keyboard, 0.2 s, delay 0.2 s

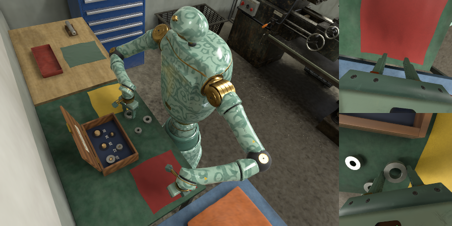R -135 1038 839, 1 100 -1, -81 1 59, 58. L 131 997 375, -10 98 15, 84 0 54, 45. Base. Camera 1077, 8 77 64, 99 -10 0

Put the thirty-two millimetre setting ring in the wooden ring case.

R> a23 r17 s21 q4 x10
